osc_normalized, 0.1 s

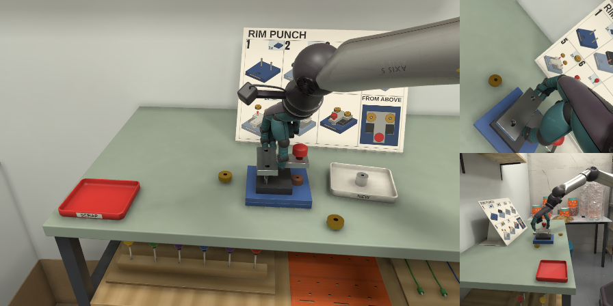R 677 347 82, 0 0 -100, 89 45 0, 60, tips 15 11 124, 23 88 125, 6 83 125, -10 41 57, -22 41 52. Camera 57 288 444, 84 21 -50, 24 -97 -1

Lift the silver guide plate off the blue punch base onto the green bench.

[0.000, -0.001, 0.005, 0.000, 0.000, 0.000, 0.06, 0.000, 0.000, 0.000, 0.000, 0.000, 0.000, 0.000, 0.000, 0.000, 0.000, 0.000, 0.000, 0.000, 0.000, 0.000]
